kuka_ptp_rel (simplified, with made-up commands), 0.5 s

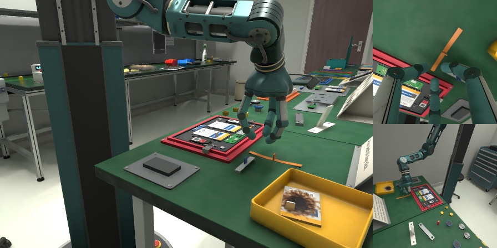R joints -53 23 62 40 -76 100, 292 394 854, -1 0 -100, 59 -81 -1, 28, tips 0 -22 152, 19 11 152, -19 11 153. Torso joints 808. Base. Camera 753 66 1054, -91 28 -31, 30 95 0

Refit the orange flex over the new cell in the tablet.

PTP_REL {A1 0.90, A2 7.37, A3 -15.43, A4 1.36, A5 5.76, A6 -6.35}
GRIP(28.1)
